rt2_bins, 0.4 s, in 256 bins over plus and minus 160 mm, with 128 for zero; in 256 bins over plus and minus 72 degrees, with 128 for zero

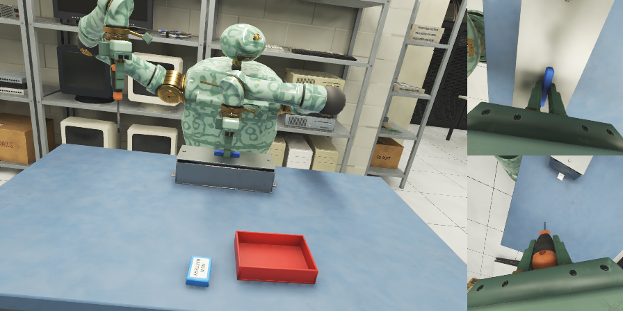R 430 -343 275, 1 0 -100, 80 60 1, 31. L 427 -4 97, -1 0 -100, 100 0 -1, 14. Base. Camera 1380 -23 463, -93 4 -36, 0 99 12

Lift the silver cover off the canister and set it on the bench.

0 128 128 128 128 128 128 255 134 134 138 128 128 128 255 128 128 128
